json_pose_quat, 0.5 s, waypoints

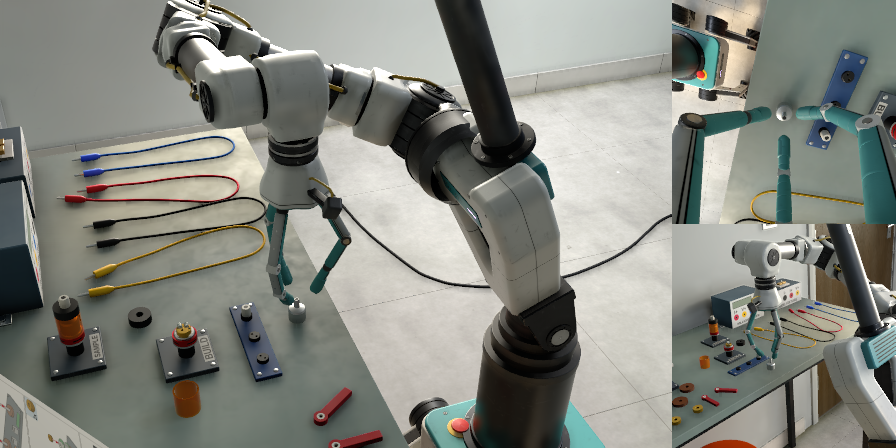R 429 44 56, 0 0 -100, 97 -24 0, 33, tips 0 -23 200, 20 11 200, -19 11 199. Camera 668 879 766, -27 -77 -57, -94 33 0
{"arm": {"position": [0.429, 0.044, 0.056], "rotation": [0.000, -0.786, -0.618, -0.003], "gripper": 0.033, "thumb": [0.000, -0.023, 0.200], "index": [0.020, 0.011, 0.200], "middle": [-0.019, 0.011, 0.199]}}

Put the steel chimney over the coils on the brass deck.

{"arm": {"position": [0.430, 0.044, 0.014], "rotation": [0.000, -0.787, -0.617, -0.002], "gripper": 0.029, "thumb": [0.000, -0.021, 0.200], "index": [0.019, 0.010, 0.200], "middle": [-0.018, 0.010, 0.199]}}
